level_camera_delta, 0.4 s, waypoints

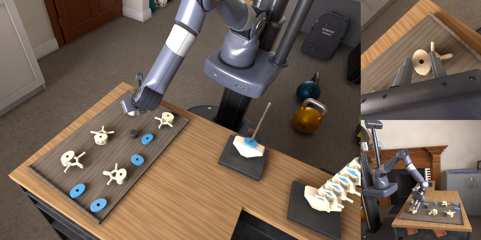R -129 667 690, -36 73 58, 85 0 53, 36. Base. Camera 716, 7 73 68, 100 -9 0

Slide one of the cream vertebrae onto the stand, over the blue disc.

R532416489500523500465 B500500500
